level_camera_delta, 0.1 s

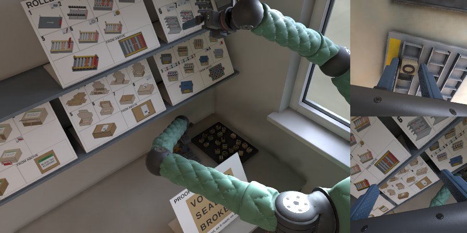R 57 498 981, -61 51 60, 79 46 41, 110. L -27 1407 1267, 0 100 -1, 55 0 -83, 36. Base. Camera 1442, -3 67 74, 100 5 0

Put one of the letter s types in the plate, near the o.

R500500500 L501496500 B500500500
